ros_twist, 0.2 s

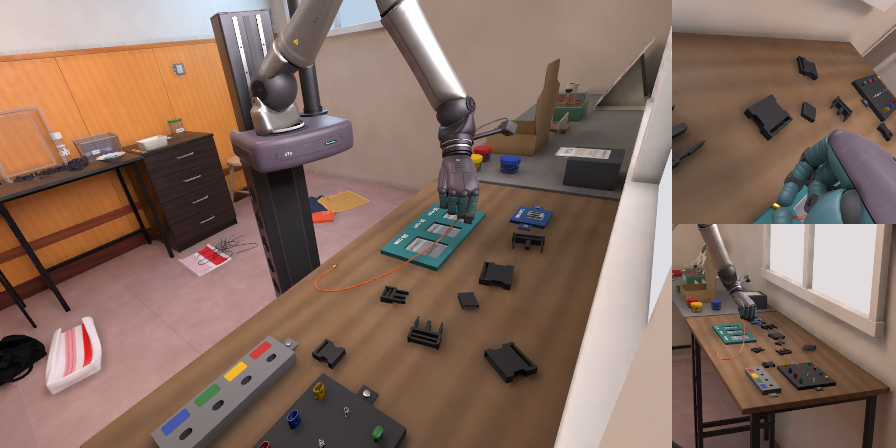R 496 204 49, 1 0 -100, 75 -67 1, 0, tips 18 36 107, 19 52 108, 6 45 63, -10 43 56, -22 42 51. Base. Camera 927 -310 404, -80 39 -46, 50 86 -13

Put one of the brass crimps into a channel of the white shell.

twist: {linear: {x: -0.041, y: 0.256, z: 0.007}, angular: {x: -0.01, y: 0.00, z: -1.32}}
gripper: {position: 0.000}
thumb: {thumb_x: 0.000, thumb_y: 0.000, thumb_z: 0.000}
index: {index_x: 0.000, index_y: 0.000, index_z: 0.000}
middle: {middle_x: 0.000, middle_y: 0.000, middle_z: 0.000}
ring: {ring_x: 0.000, ring_y: 0.000, ring_z: 0.000}
little: {little_x: 0.000, little_y: 0.000, little_z: 0.000}
cmd_vel: {linear: {x: 0.000, y: 0.000}, angular: {z: 0.00}}
